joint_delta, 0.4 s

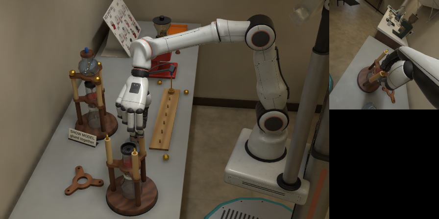R joints -17 9 99 17 84 -117, 492 282 300, -2 3 -100, -12 99 3, 32, tips 21 40 176, 34 93 178, 9 93 178, -14 57 91, -30 55 84. Torso joints 471. Base. Camera -57 1322 1244, 32 -74 -59, -92 -39 -1

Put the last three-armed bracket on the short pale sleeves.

R501488458469553516501t500500500i500501500m500499500r500500503l500500501 B500500500
